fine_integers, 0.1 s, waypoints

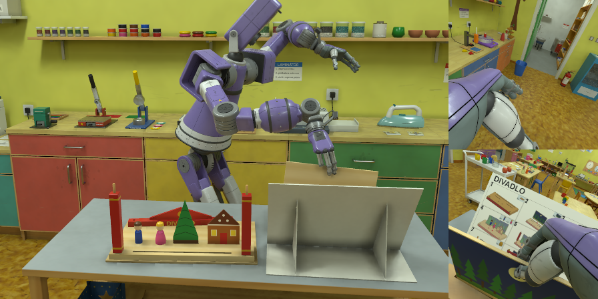R 640 -324 228, 24 7 -97, 51 -86 6, 0, tips 15 38 124, 23 53 125, 6 52 125, -10 43 56. L 477 245 513, 64 -40 -65, -53 -85 0, 96, tips 15 12 123, 21 -106 124, 4 -106 125, -13 -107 122. Base. Camera 1143 -1736 704, -53 81 -27, 84 55 0
64002,-32390,22811,-29947,-8396,-3946,0,1536,3820,12395,2333,5315,12489,636,5161,12518,-1035,4337,5601,47692,24512,51306,25634,-7408,11727,9600,1505,1197,12309,2111,-10564,12424,396,-10618,12530,-1255,-10691,12154,0,0,0

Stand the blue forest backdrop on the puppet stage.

64212,-32501,21835,-29707,-8176,-4559,0,1856,8128,9795,1871,3223,11349,335,2584,10591,-1034,4344,5603,47652,24529,51254,25626,-7385,11743,9600,1502,1196,12309,2112,-10563,12425,395,-10617,12530,-1257,-10692,12153,-19,-42,-3
